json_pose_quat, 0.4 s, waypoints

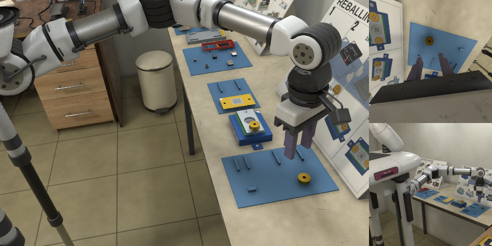R 785 -292 82, -1 0 -100, -94 -34 1, 40. Base. Camera 459 -745 574, 16 77 -61, 96 -27 -9
{"arm": {"position": [0.785, -0.292, 0.082], "rotation": [0.004, 0.819, -0.574, -0.005], "gripper": 0.040}, "base": [0.000, 0.000, 0.000]}

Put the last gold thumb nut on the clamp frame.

{"arm": {"position": [0.791, -0.319, 0.051], "rotation": [0.004, 0.916, -0.402, -0.001]}}
